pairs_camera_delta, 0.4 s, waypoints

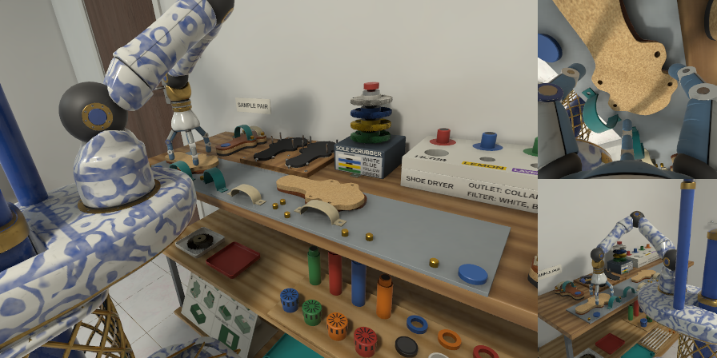R -254 -79 1048, 10 91 40, 99 -3 -17, 125, tips 0 -71 147, 61 35 147, -61 35 147. Base. Camera 370, -10 -91 -40

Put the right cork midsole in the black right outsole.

position x=+4 y=+19 z=+8 rotation rx=+0.1 ry=-0.2 rz=-0.1 thumb thumb_x=+0 thumb_y=+0 thumb_z=+0 index index_x=+0 index_y=+0 index_z=+0 middle middle_x=+0 middle_y=+0 middle_z=+0 | base forward=+0 left=+0 turn_left=+0.0
